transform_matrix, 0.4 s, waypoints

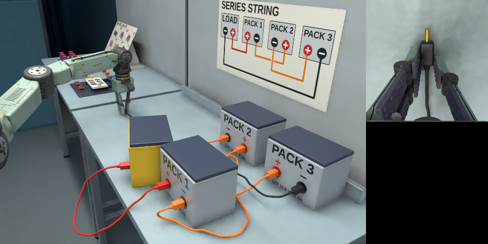R 704 494 24, -2 7 -100, 96 27 0, 17. Base. Camera 440 -851 577, 35 84 -42, 92 -38 0
matrix: -0.274 0.962 -0.018 0.704 0.959 0.274 0.072 0.494 0.075 0.002 -0.997 0.024; gripper: 0.017
base: 0.000 0.000 0.000

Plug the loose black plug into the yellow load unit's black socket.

matrix: -0.273 0.962 -0.018 0.705 0.959 0.273 0.072 0.493 0.074 0.002 -0.997 0.094; gripper: 0.009
